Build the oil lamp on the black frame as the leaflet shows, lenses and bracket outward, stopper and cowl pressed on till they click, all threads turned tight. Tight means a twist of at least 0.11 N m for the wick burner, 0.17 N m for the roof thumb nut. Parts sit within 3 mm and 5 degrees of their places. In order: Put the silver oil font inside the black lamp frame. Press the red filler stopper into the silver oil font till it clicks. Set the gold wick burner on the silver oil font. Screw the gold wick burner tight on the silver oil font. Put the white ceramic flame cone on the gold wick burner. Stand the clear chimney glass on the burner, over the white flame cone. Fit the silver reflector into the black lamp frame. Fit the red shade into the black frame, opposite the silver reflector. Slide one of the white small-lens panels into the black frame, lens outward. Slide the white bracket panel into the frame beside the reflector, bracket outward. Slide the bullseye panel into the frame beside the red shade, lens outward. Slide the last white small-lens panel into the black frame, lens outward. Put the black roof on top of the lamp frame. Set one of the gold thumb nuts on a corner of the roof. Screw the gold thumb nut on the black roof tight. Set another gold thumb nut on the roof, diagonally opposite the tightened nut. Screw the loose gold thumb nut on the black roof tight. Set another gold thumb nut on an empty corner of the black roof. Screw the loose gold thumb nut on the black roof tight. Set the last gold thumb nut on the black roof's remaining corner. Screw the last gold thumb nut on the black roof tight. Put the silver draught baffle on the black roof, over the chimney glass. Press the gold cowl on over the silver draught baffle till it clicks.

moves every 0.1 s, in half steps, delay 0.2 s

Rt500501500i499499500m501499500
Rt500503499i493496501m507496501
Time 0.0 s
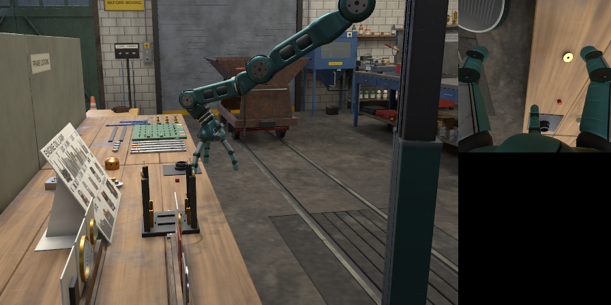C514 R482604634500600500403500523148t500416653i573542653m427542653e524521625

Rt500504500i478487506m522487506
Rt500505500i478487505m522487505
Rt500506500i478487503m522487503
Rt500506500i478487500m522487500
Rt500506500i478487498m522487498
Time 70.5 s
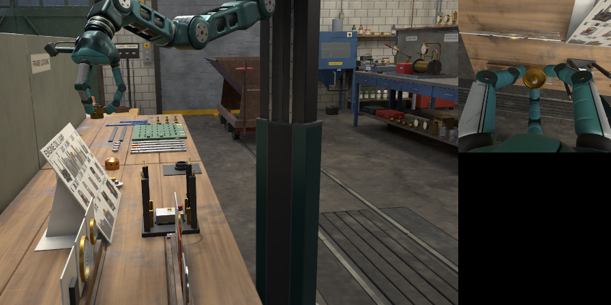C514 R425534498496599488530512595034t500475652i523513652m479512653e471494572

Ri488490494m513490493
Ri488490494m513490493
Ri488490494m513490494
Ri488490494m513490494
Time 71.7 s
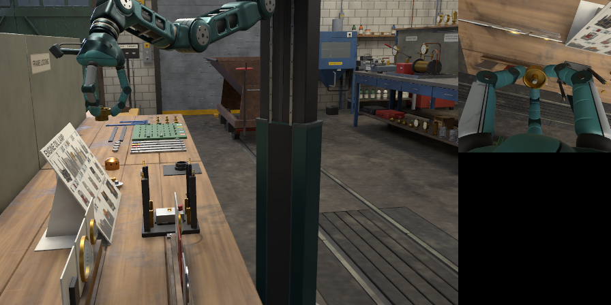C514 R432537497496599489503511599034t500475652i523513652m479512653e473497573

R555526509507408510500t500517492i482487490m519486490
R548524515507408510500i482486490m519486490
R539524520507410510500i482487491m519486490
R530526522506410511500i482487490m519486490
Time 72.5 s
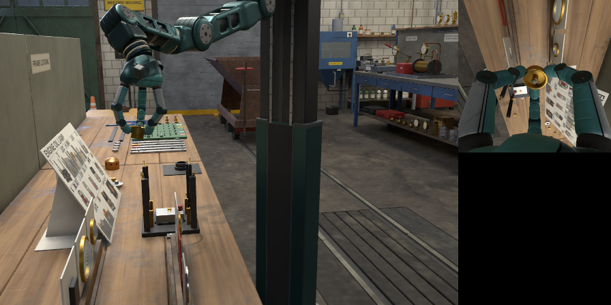C514 R447548503488598483403492524033t500476652i523513652m479512653e474495571

R469524501496418540500i482487490m519486490
R463526505499418541500i482487490m519486490
R460526511505418542500i482487490m519486489
R462526520513420539500i482487490m519486489
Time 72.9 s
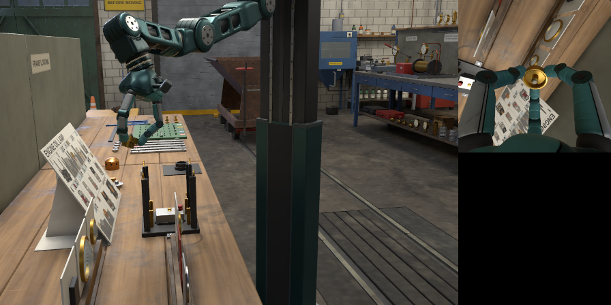C514 R438554503475590466418461458033t500476652i523513652m479512653e475496571

R465524528521420536500i482486490m519486489
R467524536527420532500i482486490m519487490
R472524542533420528500i482486490m519487490
R480526550539420522500t500516493i482486490m519487490
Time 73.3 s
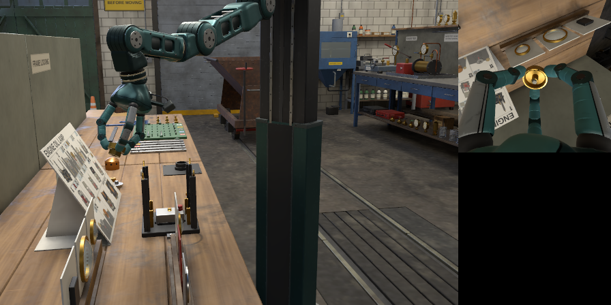C514 R431560510474590464470457415033t500476652i522513652m479512653e476498571

R490524552542422514500i482486490m519487489
R497522556544420509500i482486490m519487489
R505522562541418505500i482486490m519487490
R515524566539418502500i482486490m519487490
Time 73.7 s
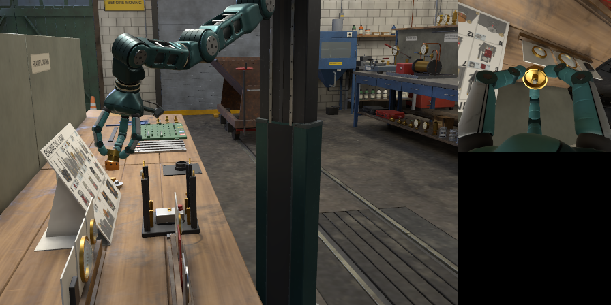C514 R429565522483596480530486406033t500476652i523513652m479512652e478505572

R526526569535416500500i482486490m519487490
R533526567528416501500i482486490m519487490
R540526568518416504500i482486490m519487490
R550524570513416506500i482486490m519487490
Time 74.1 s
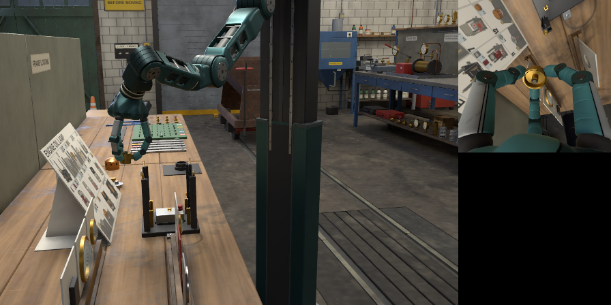C514 R433570535489599494576504435033t500476652i523513652m479512652e487526583

R565524579511416505500i482486490m519487490
R575526588511420505500i482486490m519487490
R572536580509434504500i482486490m519487490
R558550561505452502500i482486490m519487490
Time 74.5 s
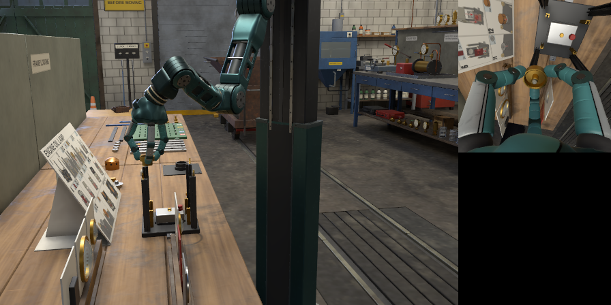C514 R448577556488599496599512499033t500476652i523513652m479512652e501547607

R533578534504474502500i482486490m519487490
R509602510i482486490m519487490
R500608500i482486490m519487490
R498592499i482486490m519487490
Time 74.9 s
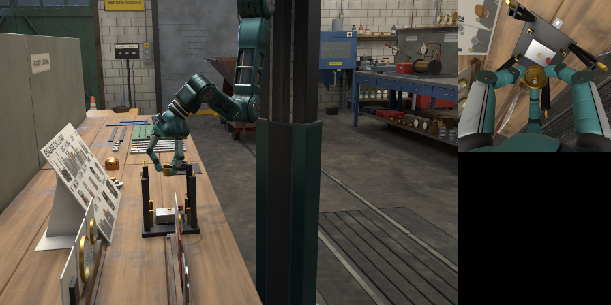C514 R454592562488599496598513516033t500476652i523513652m479512652e511553622

R500552500498500499500i482486490m519487490
Ri482486490m519487490
Rt500514494i485488492m516488491
R500500500t500511496i488490494m513490494
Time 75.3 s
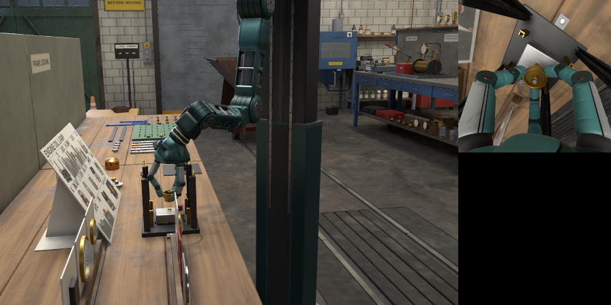C514 R454605562488599496598512516033t500476652i523513652m479512652e512554624

Ri488490494m513490494
Ri488490494m513490494
R498510499t500512495i488490494m513490493
R496520500501500498500i488490494m513490493
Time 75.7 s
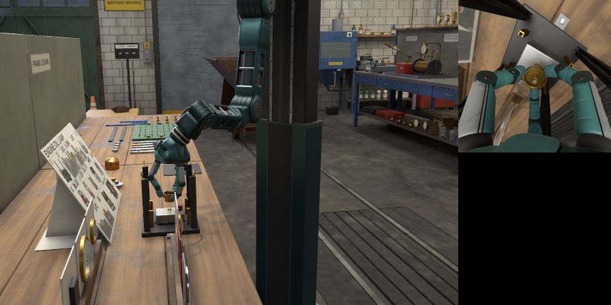C514 R454605562488599496598512516034t500475652i523513652m479512653e512554624

R496524500i488490494m513490493
R498522499i488490494m513490493
R500520500i488489494m513490493
R500516500i488489494m513490493
